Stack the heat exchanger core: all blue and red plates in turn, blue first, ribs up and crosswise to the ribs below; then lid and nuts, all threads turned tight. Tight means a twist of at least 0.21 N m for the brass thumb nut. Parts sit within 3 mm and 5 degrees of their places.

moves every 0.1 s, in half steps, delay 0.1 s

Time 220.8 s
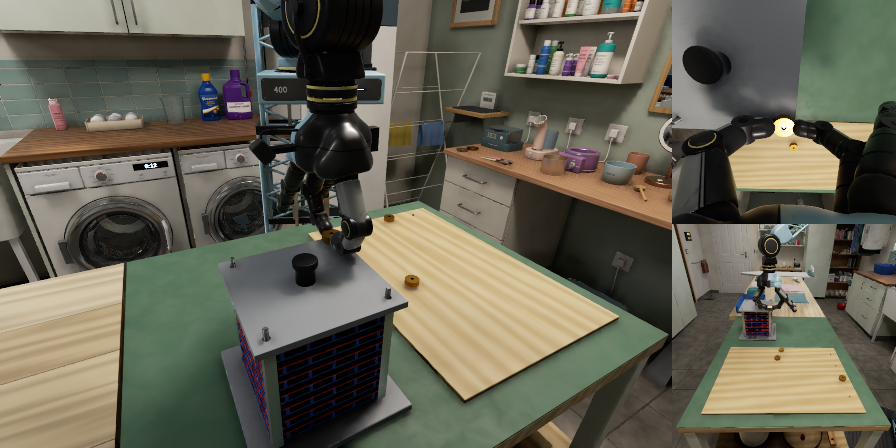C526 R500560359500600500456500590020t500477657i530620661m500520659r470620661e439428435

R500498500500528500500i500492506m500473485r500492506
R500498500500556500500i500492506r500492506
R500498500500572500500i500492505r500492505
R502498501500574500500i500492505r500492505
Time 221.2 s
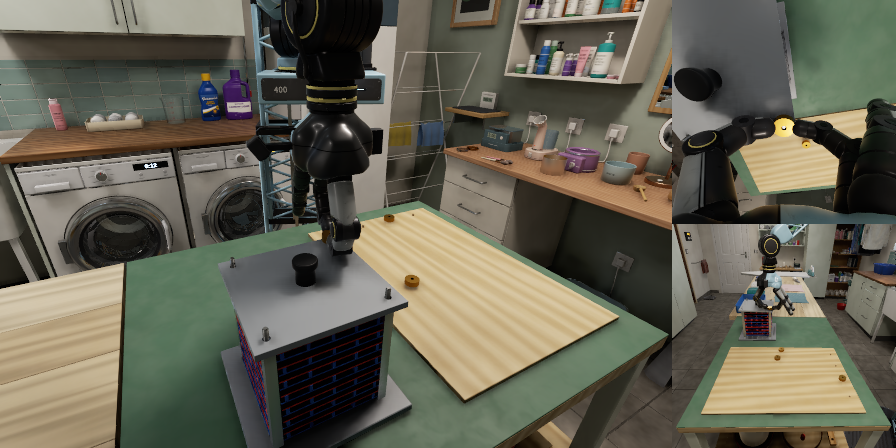C526 R500560359500600500483500599020t500477657i530611668m500520659r470611668e441426435

R502500501500560500500r500492505
R500500500502544501500i500494503r500492505e516494499
R500498500502536501500
R500498500500534500500i500495502r500497501
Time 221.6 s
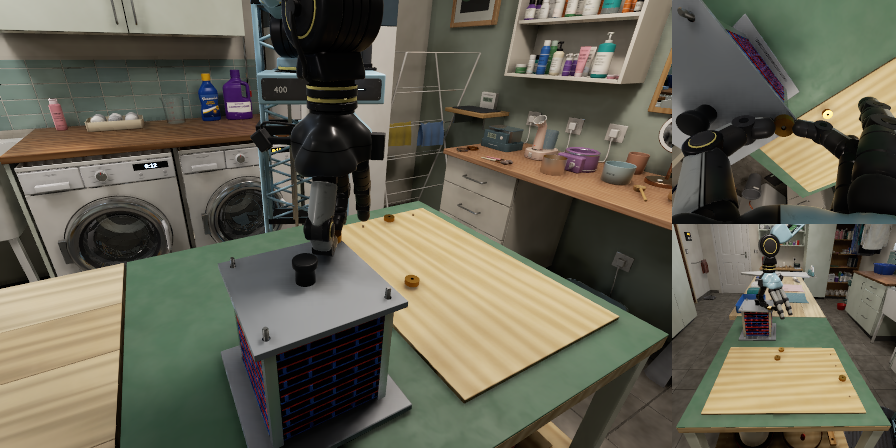C526 R500560359500600500525500597020t500477657i530602673m500520659r470601674e447422436

R502498501499534502500i500495502m500473484
R500500500499534502500i500495502r500499500
R502500501500534500500i500496502r500497501
R502498501500536500500
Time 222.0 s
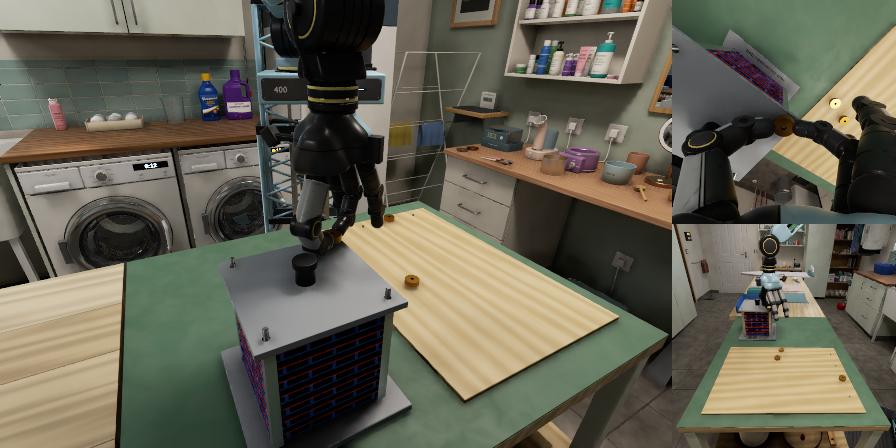C526 R500560359500600500546500589020t500477657i530597675m500520659r470599675e450420436

R500500500500536500500r500496501
R500500500500536500500
R502498501500534500500
R502498501500534500500
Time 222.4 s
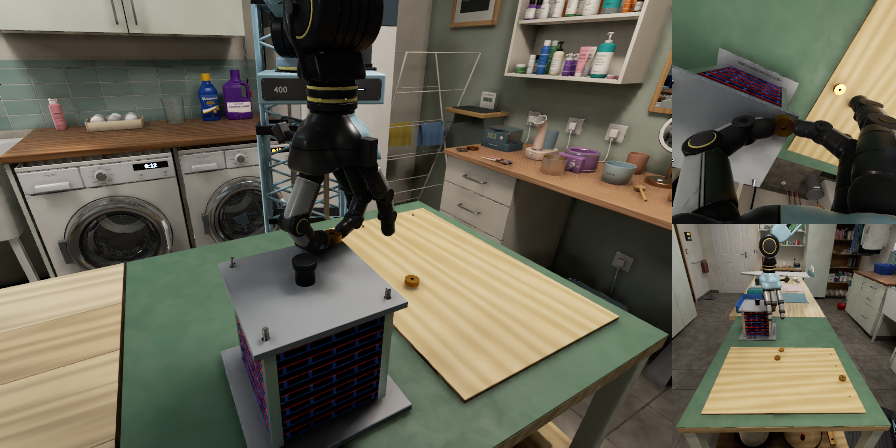C526 R500560359500600500570500571020t500477657i530595676m500520659r470594676e453418436

R502500501500528500500
R502500501500518500500
R500500500500512500500
R500500500500498500500
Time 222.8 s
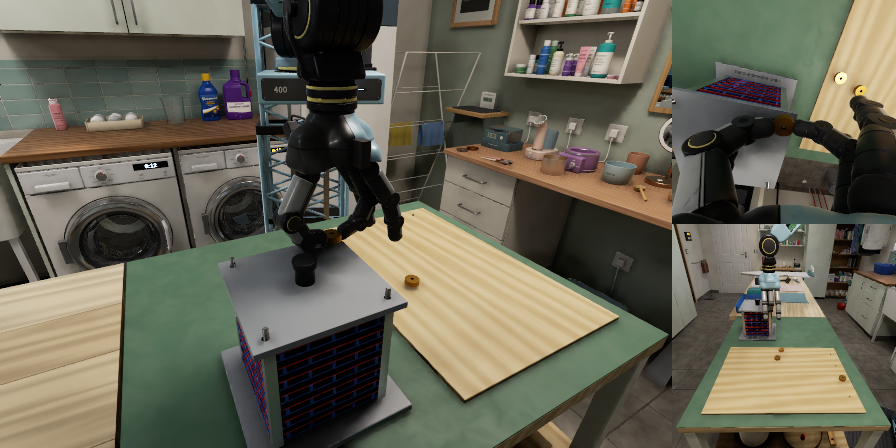C526 R500560359501600500581500559020t500477657i530595676m500520659r470594676e456417437

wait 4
Rt500512494m500480490
Rt500503499m500493498
Rt500499500m500499500
Rm500500499
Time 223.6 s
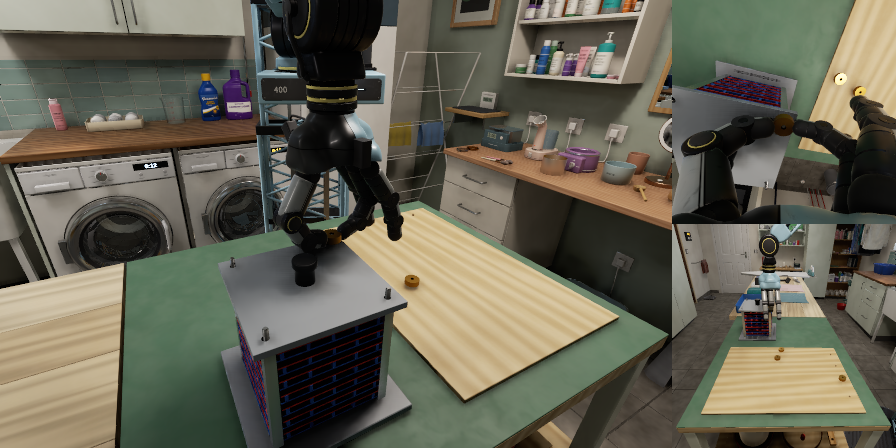C526 R500560359501600500580499560021t500476657i530595676m500521660r470594676e456417437

R500498500t500500499m500500499
R500492500t500500499m500500499
R499476502t500497500i500504498m500503500r500504498
R502456504t500492501i500514493m500507500r500513494
R516438519500498500500t500493500i500519489m500507500r500520489
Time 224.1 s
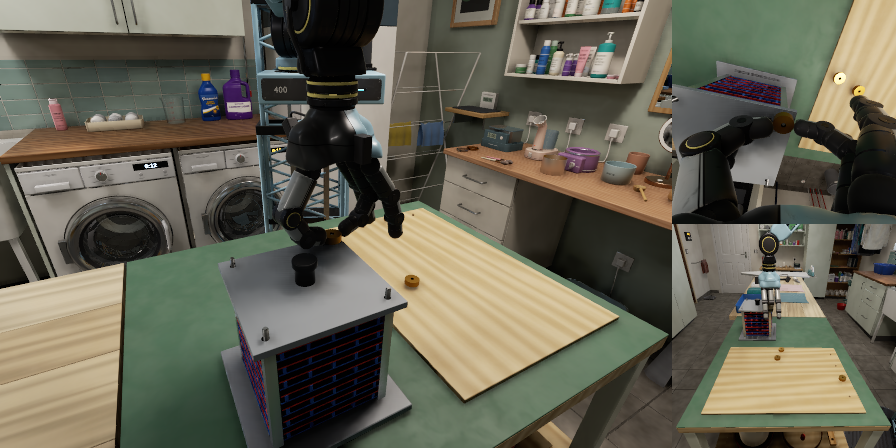C526 R500558359501600500580500560025t500474657i530595676m500523659r470595676e456416438

R531432538500494500500t500496500i500518489m500505500
R553454565500488500500i500515489r500515490
R571488586502482501500i500511491r500511492
R572530587502480501500t500500501i500507494r500509493
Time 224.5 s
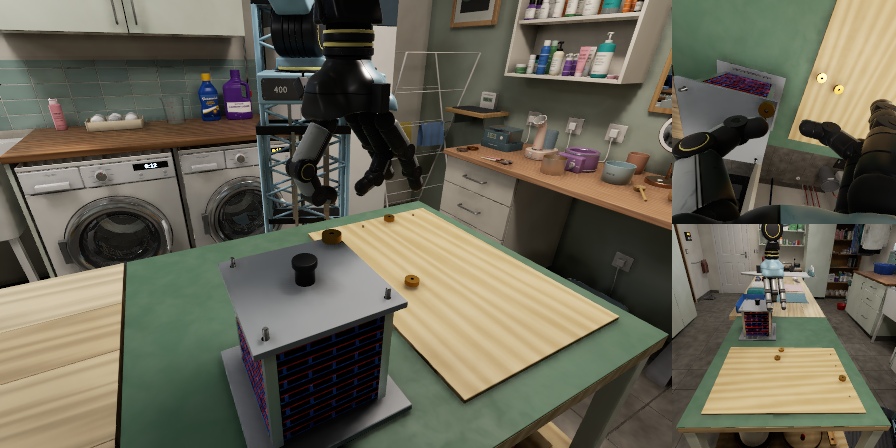C526 R506546367501600500577500563038t500468657i530617664m500529660r470615664e458406445

R562562577500480500500i500504496
R543592555500484500500i500502498
R529610534500488500500r500501499
R517620518
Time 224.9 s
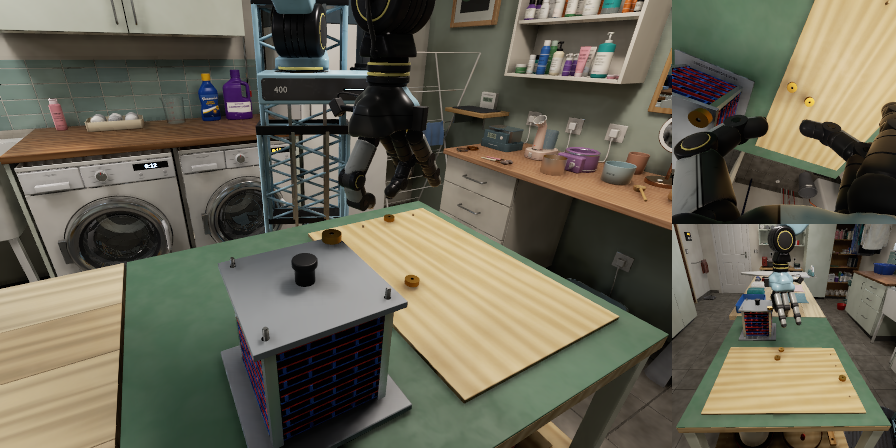C526 R520558383500600499568501574038t500468658i530624658m500530660r470624658e466406444

R508616509
R501602506i500501500
R499584502
R498560499
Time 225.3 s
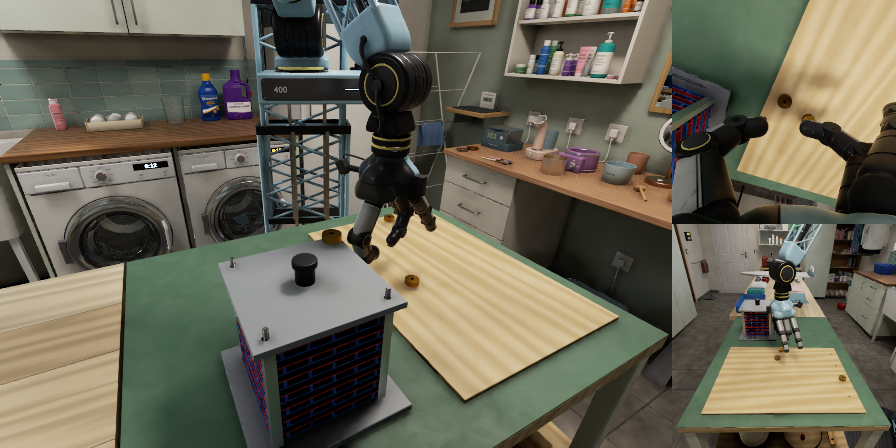C526 R522583386500600500566500575038t500468658i530625657m500530660r470624657e473420433

R500538500
R499518502
R499508502
hold
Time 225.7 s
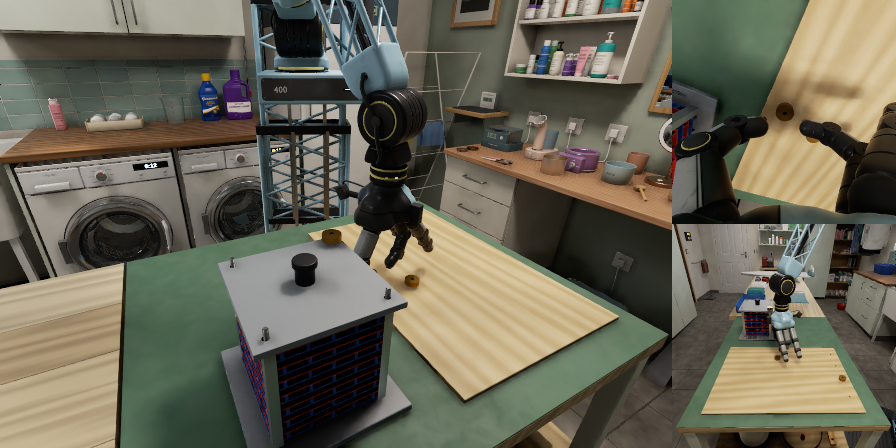C526 R522592386500600500566500575038t500468658i530625657m500530660r470624657e476426429

hold
hold
R499510502
R499522504
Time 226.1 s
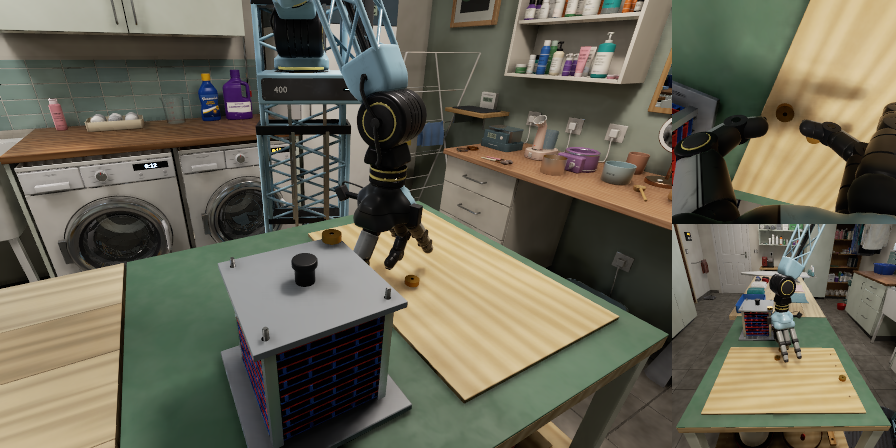C526 R522593386500600499566500575038t500468658i530625657m500530660r470624657e476426429

R499530504
R500530503
R499526502
R500520500
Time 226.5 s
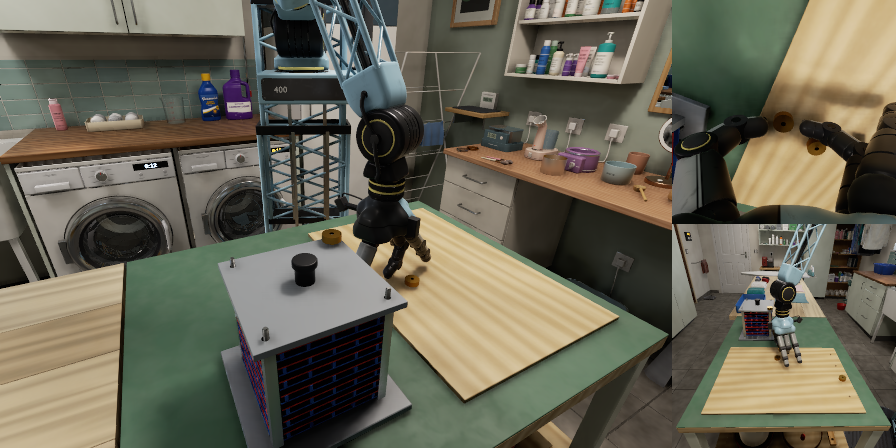C526 R522599387500600500566500575038t500468658i530625657m500530660r470624657e478430427

R500512500500500500500
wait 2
Rt500502500m500499501
R500502500t500505500m500496501
hold
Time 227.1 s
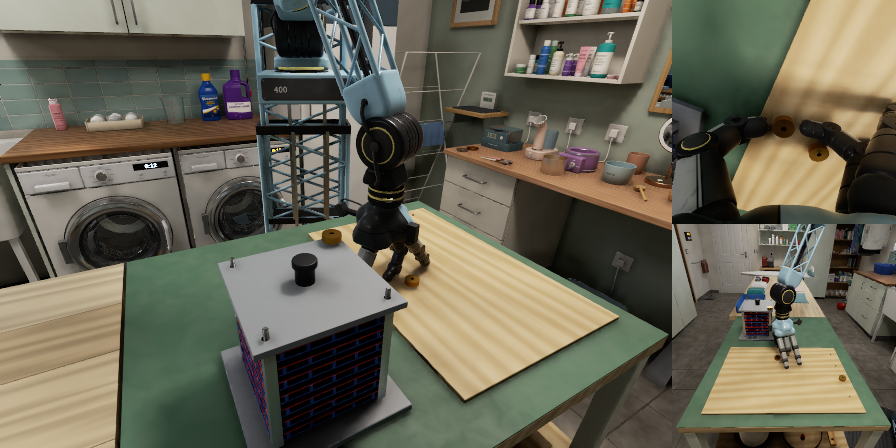C526 R522601387500600500566500575038t500468658i530625657m500530660r470624657e479432426

Rm500495500
Rt500503500m500495500
Rm500495500
Rt500503500m500495500
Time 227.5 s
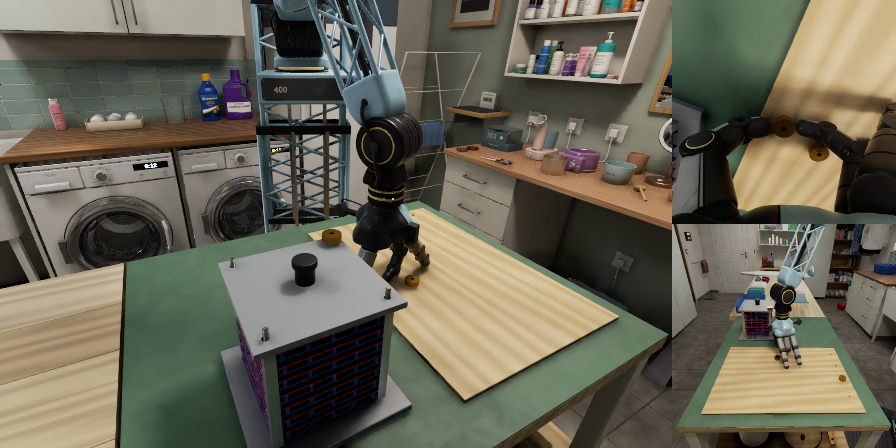C526 R522601387500600500566500575028t500473658i530625657m500524660r470624657e479432426

Rt500503500m500500501
Rt500500499i500499501m500498499
Rt500501499i500497503m500495498r500495504
Rt500503498i500492506m500492496r500493506
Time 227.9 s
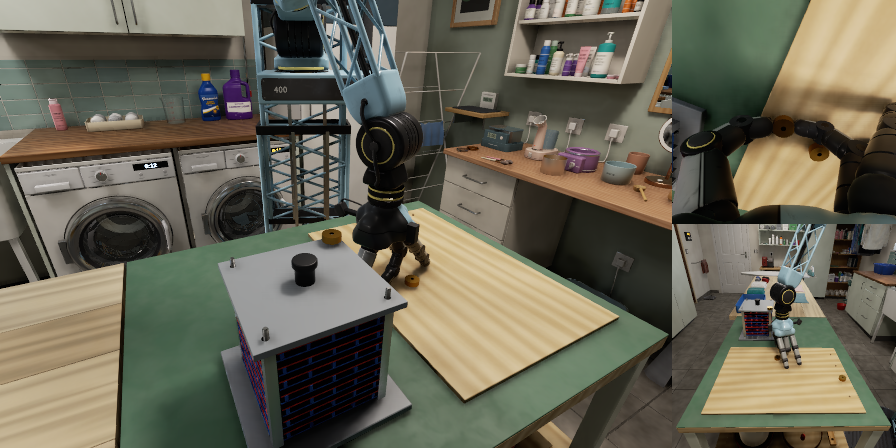C526 R522601387500600500566500575025t500474658i530625657m500522660r470624657e479432426

Ri500491507r500492506
R500498500t500505498i500492506m500492497r500492506
R498496499i500492506r500492506
R497490500i500492506r500492506
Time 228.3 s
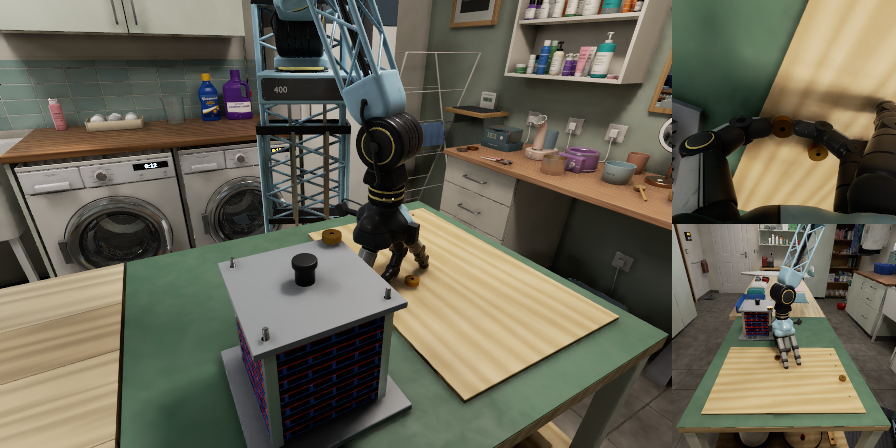C526 R522601387500600500566500576023t500474657i530619662m500520659r470619662e478432426

R499482502t500506498i500492505m500492497r500492505
R500468500i500492505r500492505
R501448498i500492505r500492505
R500416500i500492505r500492505
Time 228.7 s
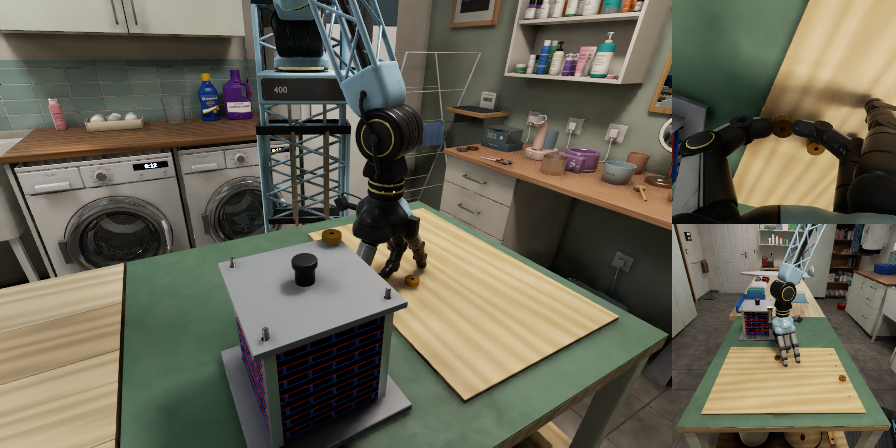C526 R522597387500600500566500575022t500475657i530608669m500520660r470608669e477429428

R500388500500498500500i500492505r500492505
R499372492502492501500i500493503r500493504
R499370482503484500500
R496374462503476500500
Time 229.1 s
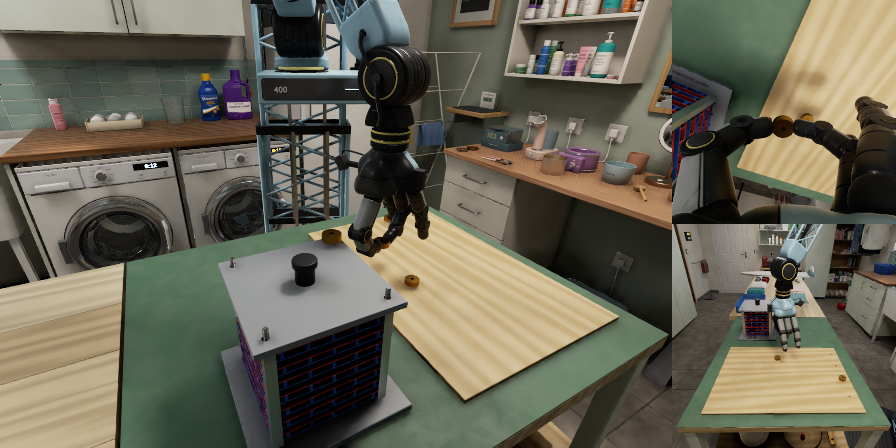C526 R522575386500600499564501577022t500475657i530599675m500520660r470599675e471414437

R495382441502470501500i500497501
R495404414500468500500
R493430392501466498500e462536477
R491458376503466500500
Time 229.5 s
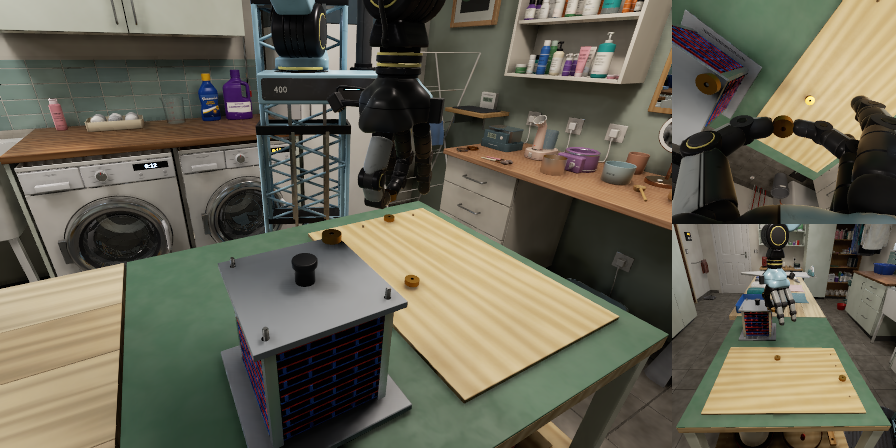C526 R521552377499600499549501587022t500475657i530596676m500520660r470597676e462408443

R488480366500468500500
R492496364500474500500
R491508368498482499500
R493524387497490500500
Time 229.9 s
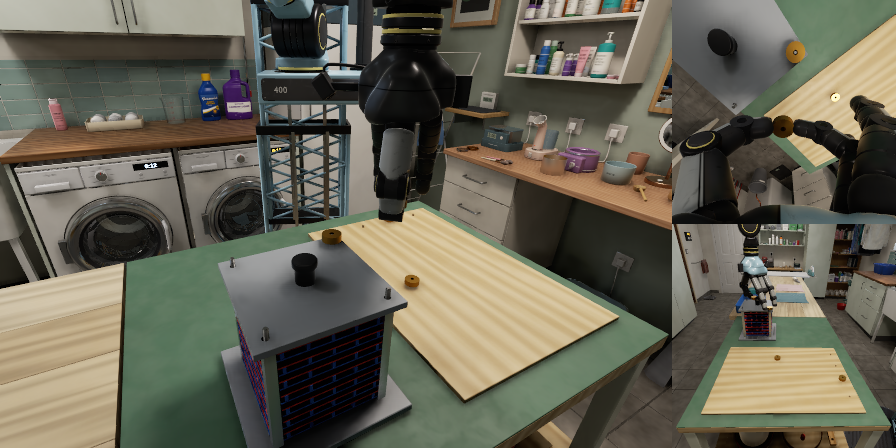C526 R519543350500600501526499596022t500475657i530594676m500520660r470597676e460424432

R492538414
R497540450
R497536478
R499524494
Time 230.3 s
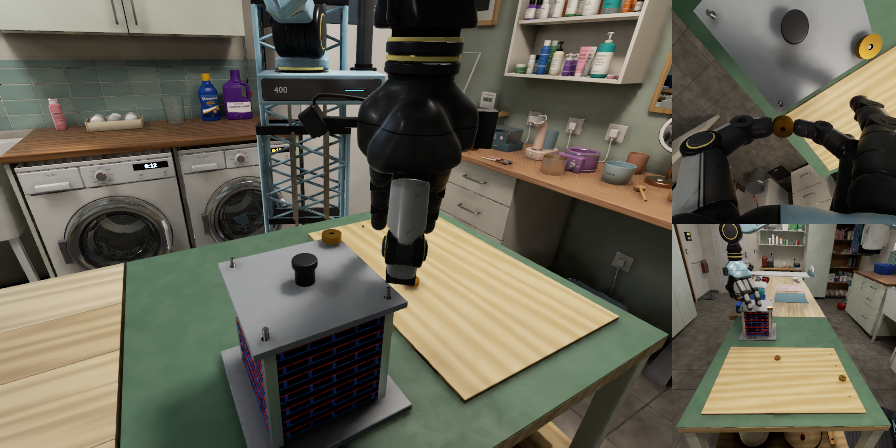C526 R518550328500600501520499598022t500475657i530594676m500520660r470597676e465440423

R501512498
R501504498
hold
hold
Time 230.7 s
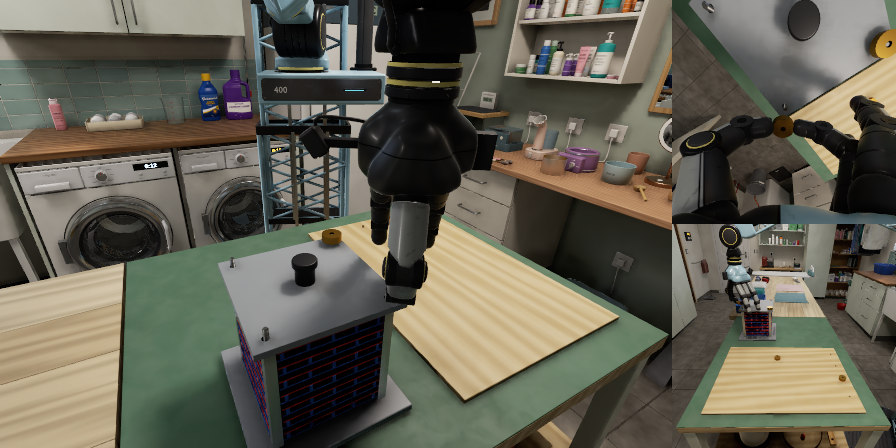C526 R518553327500600500520500598022t500475657i530594676m500520660r470597676e466442422

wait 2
R499502502
R495504504
R492506504
R492508504
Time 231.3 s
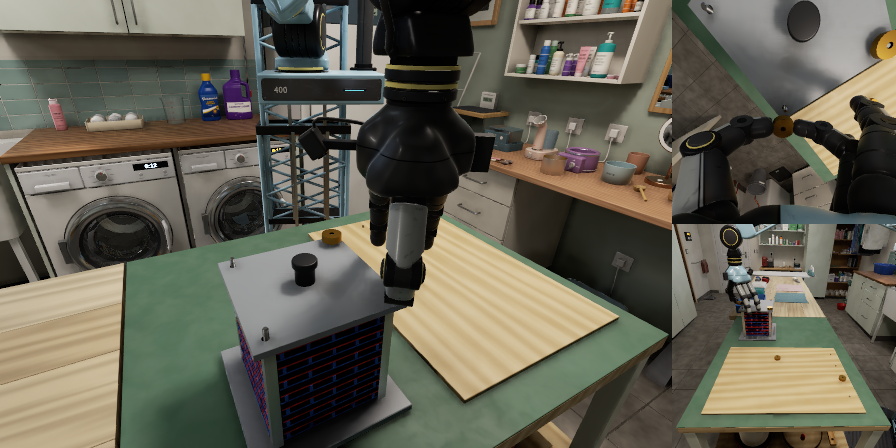C526 R517554327500600500520500598022t500475657i530594676m500520660r470597676e465442422

R493508502
R493508502
R495506504
R495508504
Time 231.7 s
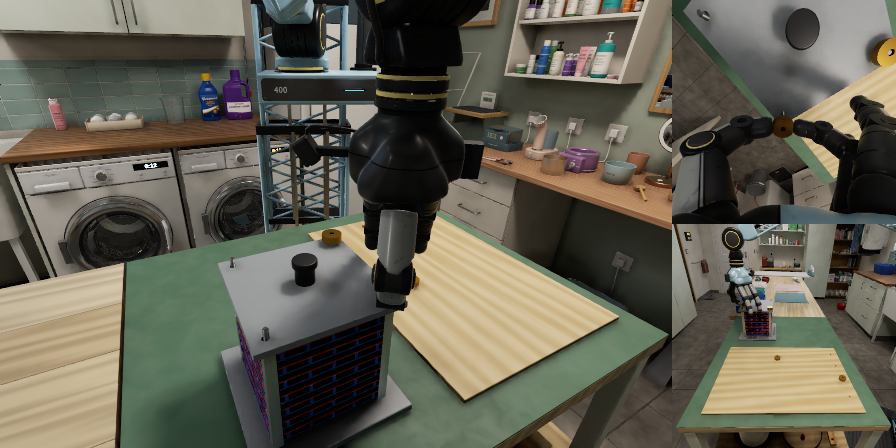C526 R516556328500600500520500598022t500475657i530594676m500520660r470597676e464442422

R496508502
R499510502
R500510500
R500510500
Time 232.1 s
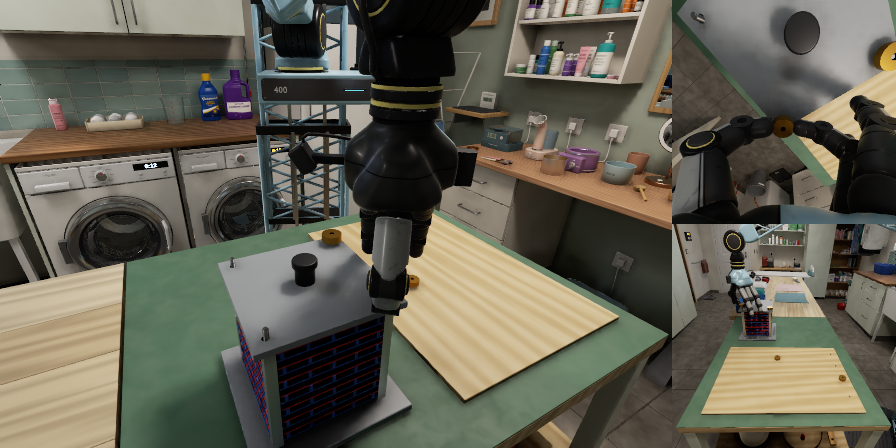C526 R515558329500600500520500598022t500475657i530594676m500520660r470597676e464443422

R500510500
R499510502
R499508502
R500500500
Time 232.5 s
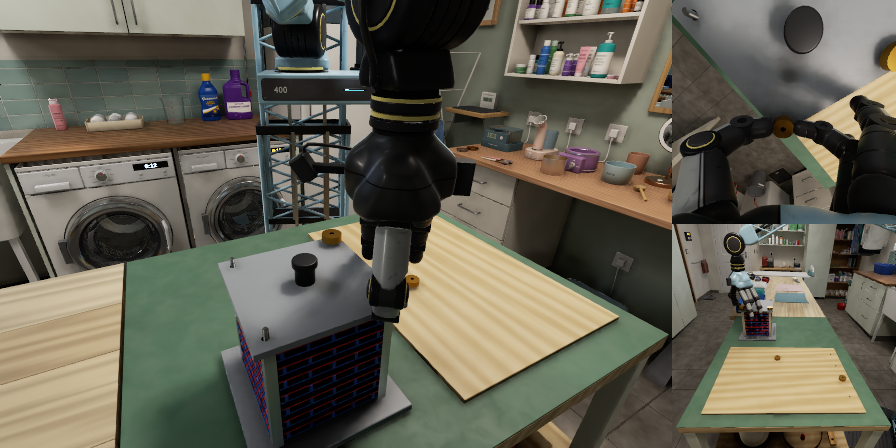C526 R515560329500600500520500598022t500475657i530594676m500520659r470597676e464444421

R500498500
hold
hold
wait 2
R500500500500532500500
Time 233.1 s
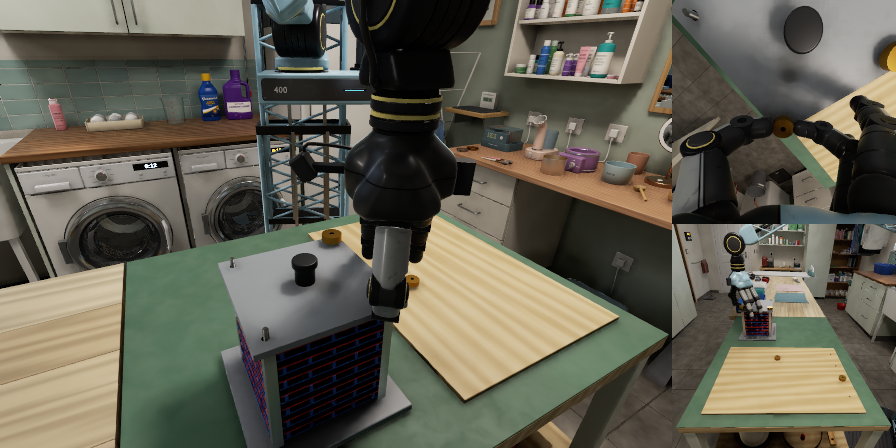C526 R515559329500600500520500598022t500475657i530594676m500520660r470597676e464444421

R500500500500564500500m500490496
R500500500500580500500
R498500499500586500500
R498502499500588500500
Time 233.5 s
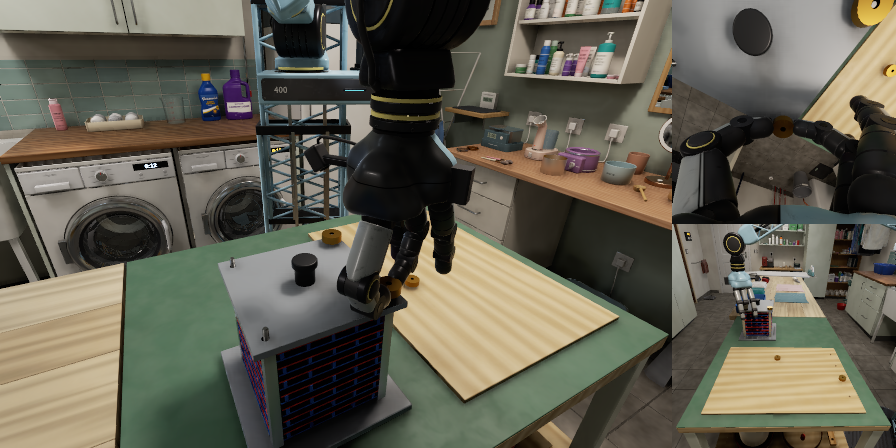C526 R515559328500600500563500578022t500475657i530594676m500520659r470597676e467442422

R498502499500588500500
R498500499500588500500
R498500499502588501500
R498502499502590501500
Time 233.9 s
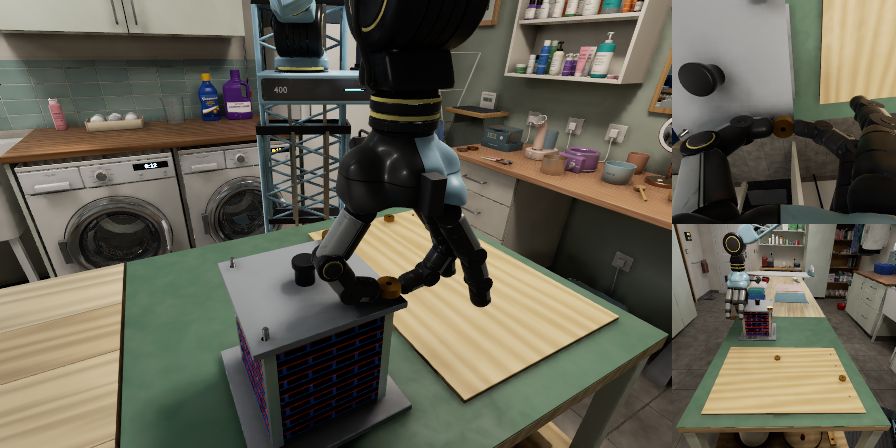C526 R515559328500600500598500522022t500475657i530594676m500520660r470597676e473438423

R498502499499592502500
R497500498499592502500e525492504
R497502498500592500500
R497502498500592500500
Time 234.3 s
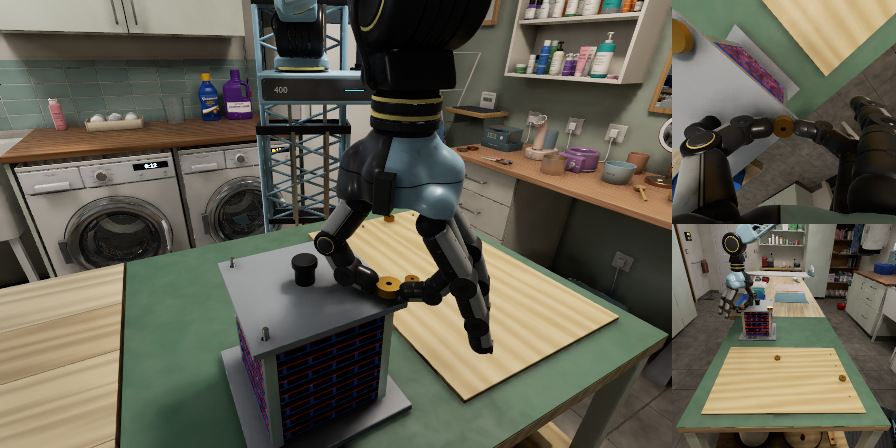C526 R515560328500600500589500454022t500475657i530594676m500520660r470597676e479436424

R497502500500592500500
R497502500500592500500
R496502499502592501500
R496502499502592501500
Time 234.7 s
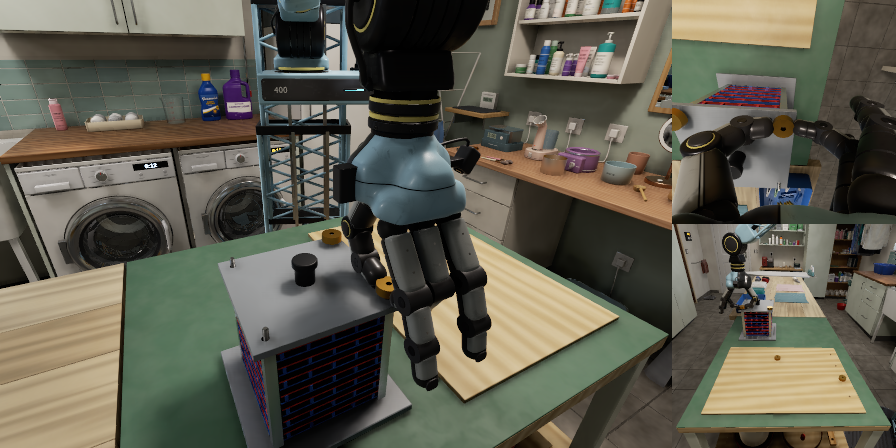C526 R515560328500600500538500407022t500475657i530594676m500520659r470597676e486434425

R496502499500592500500
R496502499500592500500
R497502500500576500500
R497502500500542500500
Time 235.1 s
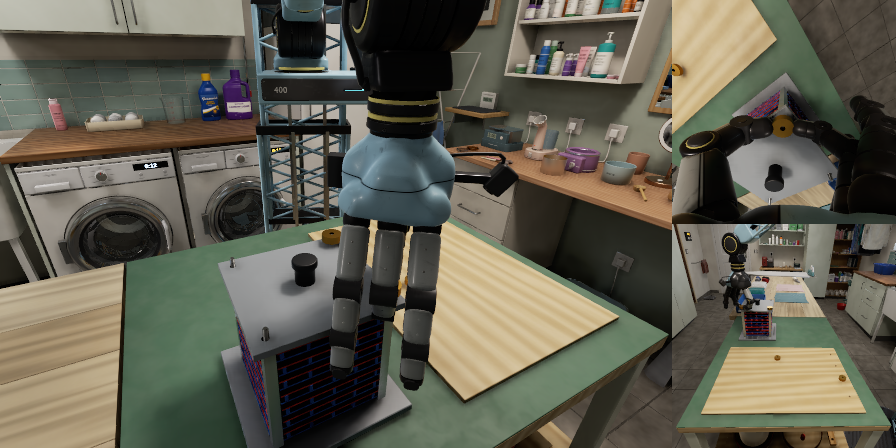C526 R515560328500600500478500403021t500475657i530594676m500520659r470597676e493434426

hold
hold
R500500500500500500500
hold
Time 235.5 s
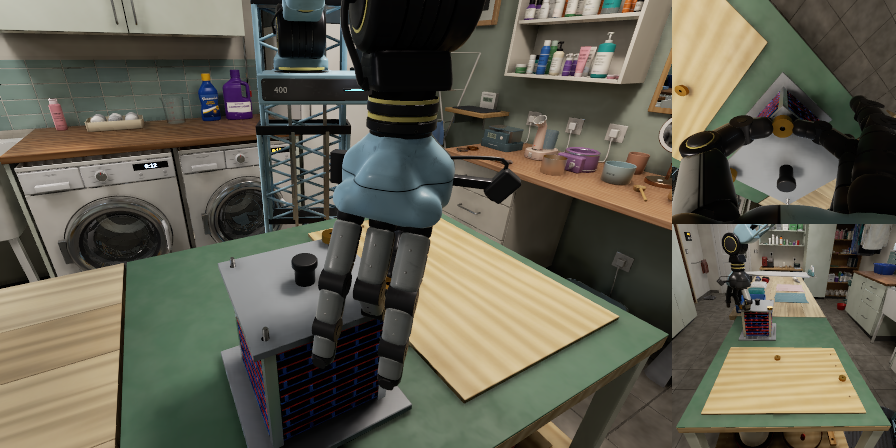C526 R515560328500600500459500409021t500475657i530594676m500520659r470597676e495433427

hold
hold
R500500500
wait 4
R497502500500494500500t500503499m500495497
R497502500500486500500t500501500m500499500
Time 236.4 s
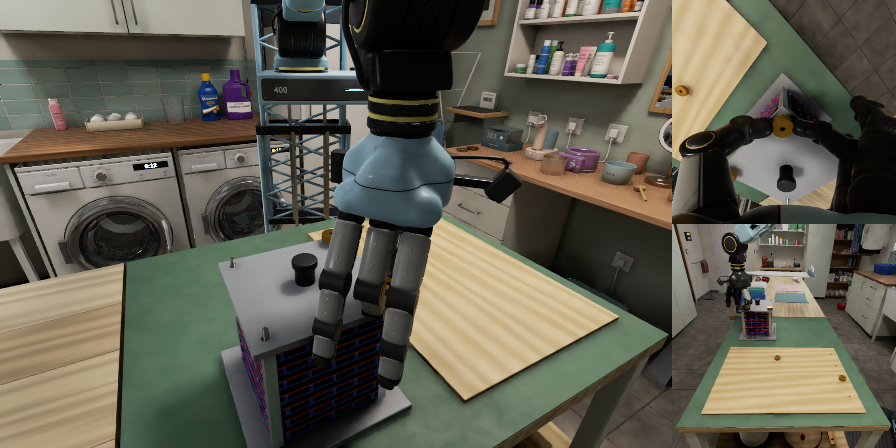C526 R515560328500600500459500409021t500475657i530594676m500520659r470597676e495433427

R497502500500470500500t500499500m500501500
R498502499500454500500
R500502500500432500500t500499500m500501500
R500500500500414500500t500499500
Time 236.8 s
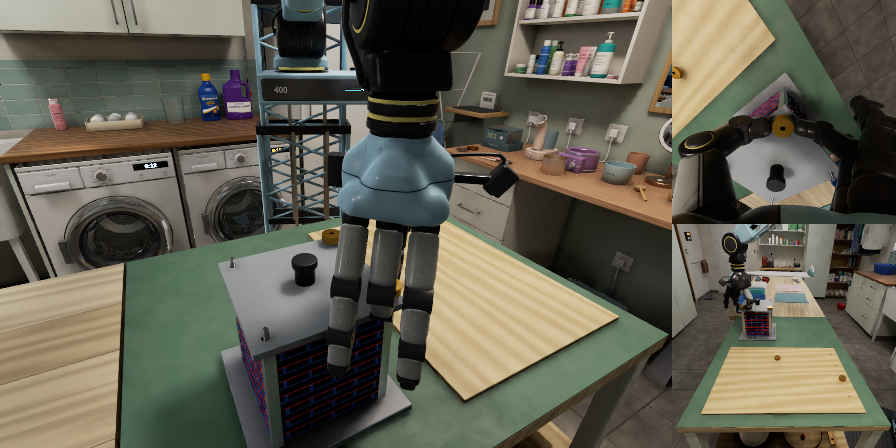C526 R515560328500600500475500403024t500474657i530594676m500521660r470597676e493434426

R502500501500408500500t500496500m500504500
R502500501501408498500
R502500501501408498500t500497500
R500498500500406500500t500499500i500513493m500502500r500512493
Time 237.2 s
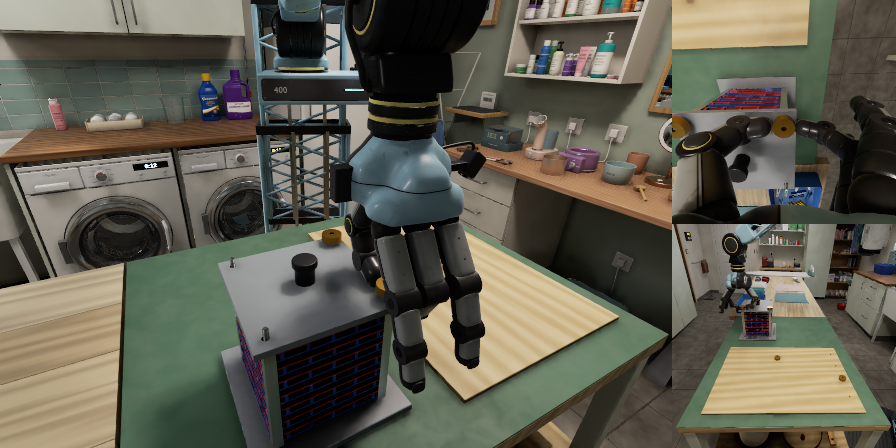C526 R515560328500600500546500411030t500471657i530594676m500524660r470597676e487435425

R502498501500406500500t500501500i500517491r500520488
R502500501500408500500i500521488m500501500r500520487
R500502500500410500500i500517488r500513490
R499500502501412498500t500500501i500512491r500506495
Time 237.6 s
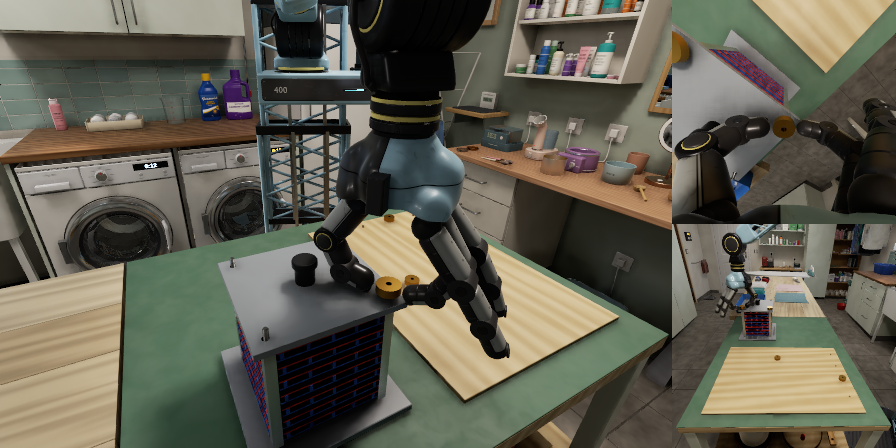C526 R515560328500600500593500462033t500470657i530611667m500526660r470615665e480436424

R499500502501412498500i500508494r500507494
R500500500498412499500
R500500500498412499500
R502500501500410500500r500504496
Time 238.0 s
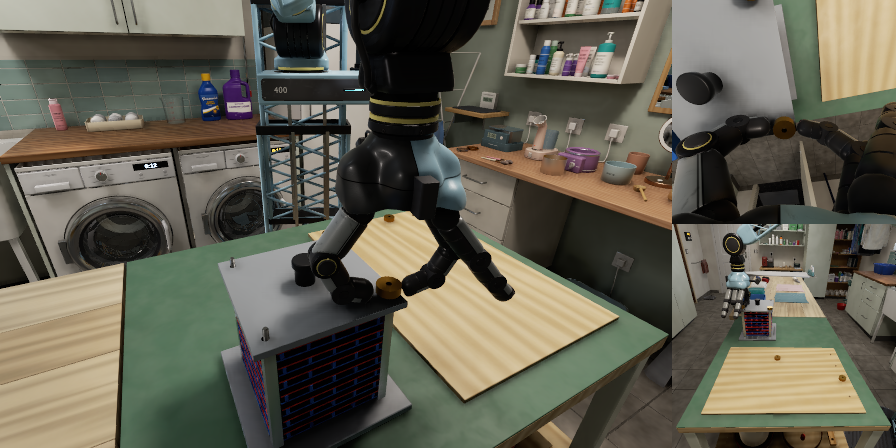C526 R515560328500600500596500529033t500470658i530624657m500527660r470621661e474438423

R499500502500410500500i500502498
R500500500500412500500i500502498r500504496e469518494
R500498500500414500500
R500500500501442498500
